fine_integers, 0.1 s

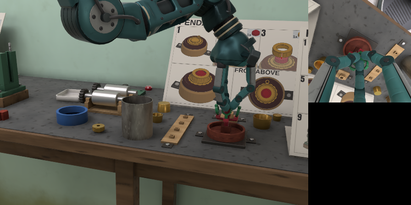R 464 -207 96, 0 0 -100, -28 96 0, 4, tips 0 -8 152, 11 6 153, -9 5 153. Base. Camera -237 -468 317, 80 53 -29, 56 -83 1
46357,-20732,9598,-4451,31095,-31,402,0,-798,15168,1069,617,15321,-918,530,15313,0,0,0

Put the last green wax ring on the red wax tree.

46381,-20734,9419,-4441,31091,-30,0,0,-480,15001,78,222,14831,84,229,14813,19,0,0
